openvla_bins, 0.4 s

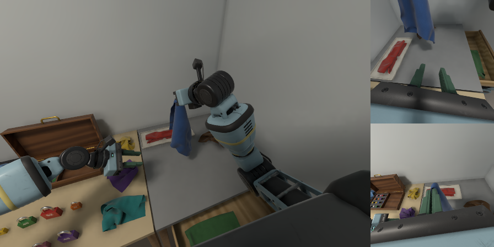R -21 -100 531, -46 -7 88, 85 -31 42, 2. L -192 144 565, 72 18 67, 34 76 -56, 36. Base. Head -17 37. Camera 1457, 0 -80 -60

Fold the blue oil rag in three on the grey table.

128 128 128 128 128 128 7 128 128 128 128 128 128 83 128 128 128 128 128
